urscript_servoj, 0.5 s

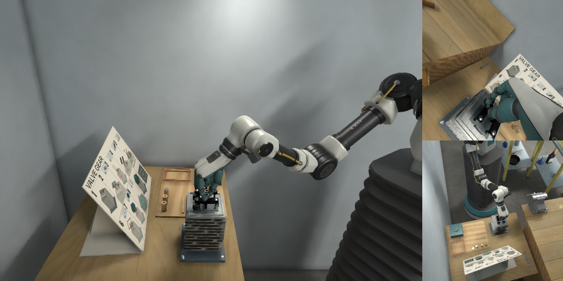R joints 37 14 83 5 -82 11, 605 -359 217, 0 -1 -100, 96 -26 1, 0, tips 8 37 125, 24 55 126, 7 45 70, -10 41 62, -22 41 55. Torso joints 401. Base. Camera 975 153 698, -53 -73 -43, -83 55 8
servoj([0.6410, 0.2503, 1.4427, 0.0810, -1.4382, 0.1981])
rq_move(255)
set_thumb([0.008, 0.037, 0.125])
set_index([0.024, 0.055, 0.126])
set_middle([0.007, 0.045, 0.070])
set_ring([-0.010, 0.041, 0.062])
set_little([-0.022, 0.041, 0.055])
set_torso([0.401])
set_base([0.000, 0.000, 0.0000])

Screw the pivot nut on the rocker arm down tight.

servoj([0.6403, 0.2516, 1.4433, 0.0816, -1.4382, 0.1977])
set_thumb([0.019, 0.048, 0.120])
set_index([0.018, 0.046, 0.121])
set_middle([0.006, 0.045, 0.070])
set_ring([-0.010, 0.041, 0.061])
set_little([-0.021, 0.041, 0.055])
set_base([0.000, 0.000, -0.0002])
